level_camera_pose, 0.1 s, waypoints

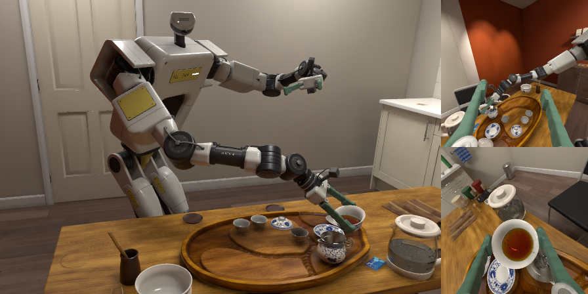R 422 541 1028, 78 62 -10, -30 23 -92, 100. L 334 195 1454, -45 7 -89, -86 25 45, 124. Camera 711, 1 30 96, 100 -2 0
R606635507578562490470523408100 L584549613455507411414525545124

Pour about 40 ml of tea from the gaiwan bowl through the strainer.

R606635507578562490470523408091 L584549614455507411414525545124
